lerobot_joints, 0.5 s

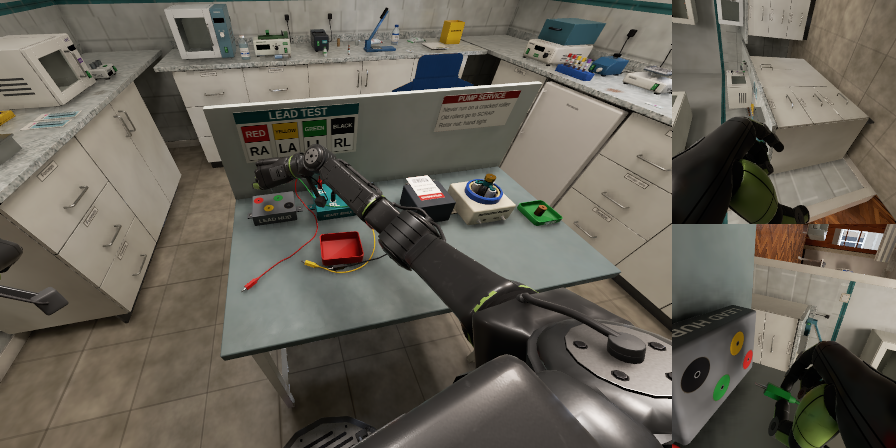R joints 60 14 -35 47 81 -46 -119, 754 -112 105, 85 7 -53, -9 100 -1, 4, tips 18 32 105, 19 57 108, 6 45 65, -10 42 57, -22 41 52. L joints 79 65 -76 119 -146 87 -159, 516 375 202, 18 68 -71, -97 25 0, 47, tips 15 -4 123, 15 -89 124, 6 -43 74, -10 -40 66, -22 -39 59. Torso joints 446. Base. Camera 98 -33 557, 63 -30 -71, -42 -91 0
{"right_j1.pos": 59.7, "right_j2.pos": 14.5, "right_j3.pos": -34.8, "right_j4.pos": 46.8, "right_j5.pos": 80.5, "right_j6.pos": -45.6, "right_j7.pos": -118.8, "right_grip.pos": 4, "right_thumb_x.pos": 17.5, "right_thumb_y.pos": 32.3, "right_thumb_z.pos": 105.4, "right_index_x.pos": 18.9, "right_index_y.pos": 56.8, "right_index_z.pos": 108.4, "right_middle_x.pos": 6.5, "right_middle_y.pos": 44.8, "right_middle_z.pos": 64.6, "right_ring_x.pos": -10.0, "right_ring_y.pos": 42.5, "right_ring_z.pos": 57.5, "right_little_x.pos": -21.6, "right_little_y.pos": 41.1, "right_little_z.pos": 52.0, "left_j1.pos": 79.4, "left_j2.pos": 65.1, "left_j3.pos": -75.6, "left_j4.pos": 118.9, "left_j5.pos": -146.2, "left_j6.pos": 86.6, "left_j7.pos": -158.8, "left_grip.pos": 49, "left_thumb_x.pos": 14.8, "left_thumb_y.pos": -4.0, "left_thumb_z.pos": 123.4, "left_index_x.pos": 14.8, "left_index_y.pos": -89.1, "left_index_z.pos": 124.2, "left_middle_x.pos": 6.3, "left_middle_y.pos": -43.4, "left_middle_z.pos": 74.4, "left_ring_x.pos": -10.0, "left_ring_y.pos": -40.4, "left_ring_z.pos": 65.7, "left_little_x.pos": -21.6, "left_little_y.pos": -38.9, "left_little_z.pos": 59.1, "t1.pos": 445.9, "forward.pos": 0.0, "left.pos": 0.0, "turn_left.pos": 0.0}

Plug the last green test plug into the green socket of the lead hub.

{"right_j1.pos": 59.4, "right_j2.pos": 13.7, "right_j3.pos": -31.9, "right_j4.pos": 42.3, "right_j5.pos": 84.5, "right_j6.pos": -46.1, "right_j7.pos": -125.1, "right_grip.pos": 1, "right_thumb_x.pos": 17.2, "right_thumb_y.pos": 33.7, "right_thumb_z.pos": 103.9, "right_index_x.pos": 19.5, "right_index_y.pos": 52.8, "right_index_z.pos": 106.8, "right_middle_x.pos": 6.5, "right_middle_y.pos": 44.8, "right_middle_z.pos": 64.0, "right_ring_x.pos": -10.2, "right_ring_y.pos": 42.4, "right_ring_z.pos": 56.9, "right_little_x.pos": -21.7, "right_little_y.pos": 41.9, "right_little_z.pos": 51.7, "left_j1.pos": 79.4, "left_j2.pos": 65.1, "left_j3.pos": -75.6, "left_j4.pos": 118.9, "left_j5.pos": -146.2, "left_j6.pos": 86.6, "left_j7.pos": -158.8, "left_grip.pos": 49, "left_thumb_x.pos": 14.9, "left_thumb_y.pos": -3.9, "left_thumb_z.pos": 123.4, "left_index_x.pos": 14.9, "left_index_y.pos": -89.2, "left_index_z.pos": 124.0, "left_middle_x.pos": 6.3, "left_middle_y.pos": -43.4, "left_middle_z.pos": 74.5, "left_ring_x.pos": -10.1, "left_ring_y.pos": -40.4, "left_ring_z.pos": 65.6, "left_little_x.pos": -21.3, "left_little_y.pos": -38.9, "left_little_z.pos": 59.1, "t1.pos": 445.9, "forward.pos": 0.0, "left.pos": -0.2, "turn_left.pos": 0.0}
